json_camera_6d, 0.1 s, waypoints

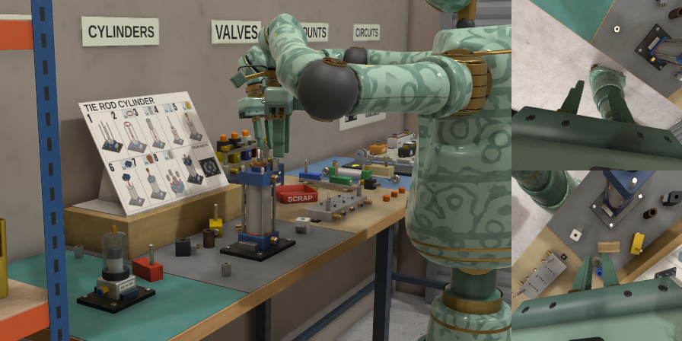R 25 -66 1769, 12 99 -4, -90 9 -43, 17. L 49 -42 1340, 0 98 20, 21 -20 96, 44. Base. Camera 506, 0 -98 -20
{"right": {"position": [0.025, -0.066, 1.769], "rotation": [0.420, -0.086, -0.903, -0.900, 0.088, -0.427], "gripper": 0.017}, "left": {"position": [0.049, -0.042, 1.340], "rotation": [-0.977, -0.047, 0.206, 0.211, -0.196, 0.957], "gripper": 0.044}, "base": [0.000, 0.000, 0.000]}

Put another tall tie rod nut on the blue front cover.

{"right": {"position": [0.017, -0.084, 1.699], "rotation": [0.811, -0.157, -0.564, -0.541, 0.167, -0.825], "gripper": 0.000}, "left": {"position": [0.049, -0.042, 1.339], "rotation": [-0.978, -0.049, 0.203, 0.208, -0.197, 0.958], "gripper": 0.044}, "base": [0.000, 0.000, 0.000]}
